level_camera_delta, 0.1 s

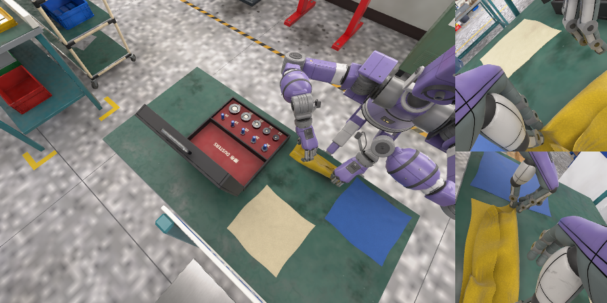R 324 839 429, 1 100 0, 36 0 -93, 59, tips 15 9 124, 21 84 125, 4 84 126, -12 85 121. L 437 864 309, -1 100 0, 83 1 56, 0, tips 15 -33 124, 21 -47 124, 5 -46 125, -13 -47 122. Base. Camera 919, -1 89 45, 100 1 0

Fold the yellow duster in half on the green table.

R498503497500516500500t500500500i500500500m500500500r500500500 Lt502484495i499508497m500504498r500499500 B500500500
